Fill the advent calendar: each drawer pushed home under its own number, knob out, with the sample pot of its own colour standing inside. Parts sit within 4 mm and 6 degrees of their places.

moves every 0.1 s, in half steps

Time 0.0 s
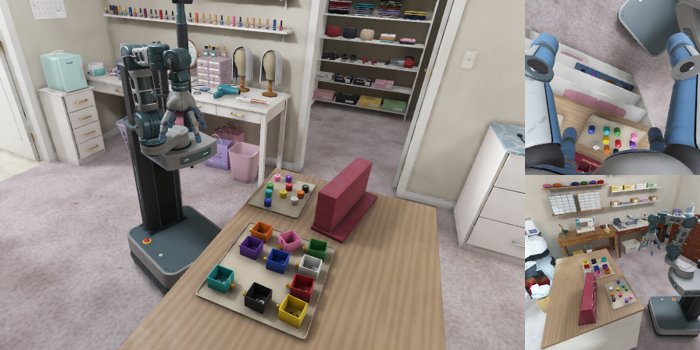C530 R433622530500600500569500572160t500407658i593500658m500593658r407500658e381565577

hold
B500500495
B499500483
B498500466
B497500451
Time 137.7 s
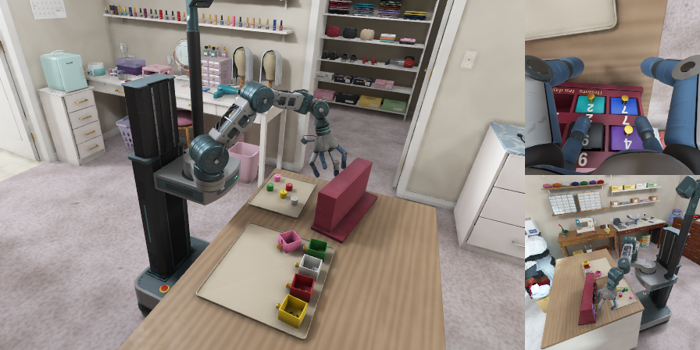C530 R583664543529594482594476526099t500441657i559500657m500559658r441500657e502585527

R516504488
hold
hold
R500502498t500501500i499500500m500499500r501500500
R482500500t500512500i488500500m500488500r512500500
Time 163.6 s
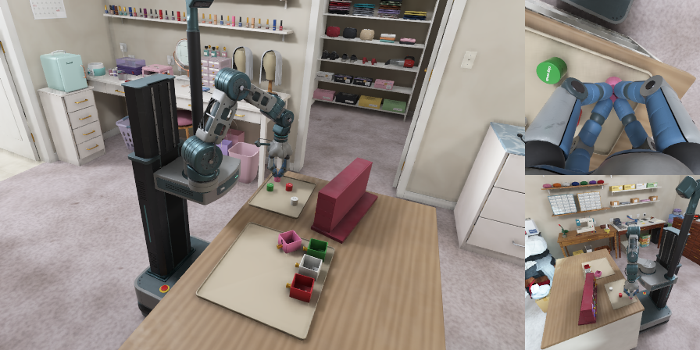C530 R528677557500600500574500567009t500487658i516500658m500516658r487500658e481572520

Rt500502499m500497499r502500499
Rt500506497i493500496m500493496r506500496
Rt500508497i490500495m500490495r509500495
Rr509500495
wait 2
R499490496
R500476488500498500500
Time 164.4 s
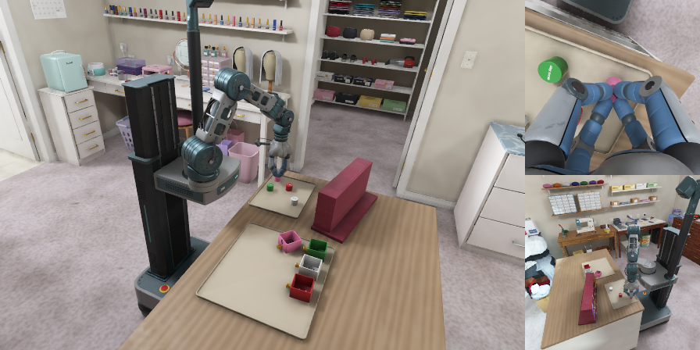C530 R528676556500600500574500567009t500487658i516500658m500515658r487500658e480572519

R502466457500494500500
R503464423500490500500
R504466396500486500500
R506472384500484500500
R507480378498482502500
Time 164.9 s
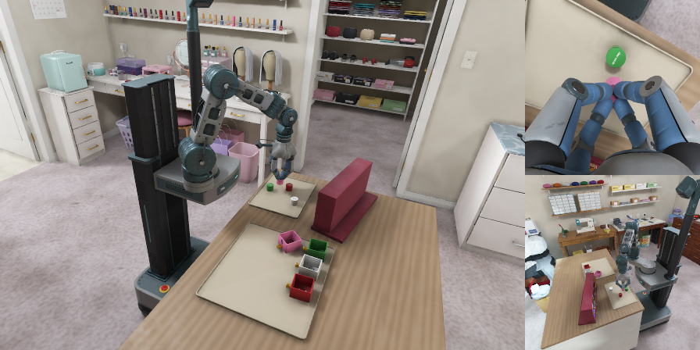C530 R530667533500600501566499575009t500487658i516500658m500515658r487500658e472568509

R507486376498482502500
R507492376498482500500
R505496376498482500500
R505498376498484500500
R507500376500484500500
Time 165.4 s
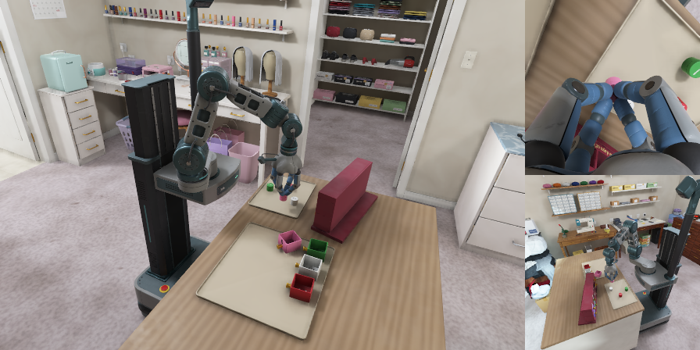C530 R531666503499600500555500584009t500487658i516500658m500515658r487500658e468568500

R507500376500482498500e501516465
R507500376498482498500
R505500374498482500500
R509500376498482500500
R508500380498484498500
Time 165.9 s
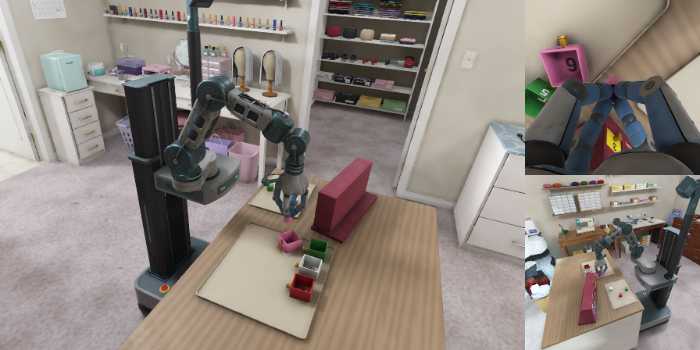C530 R534666467499600501539500592009t500487658i516500658m500515658r487500658e471572490

R505500388498486498500
R507500416498488500500
R505500447498492500500
R503498475
hold
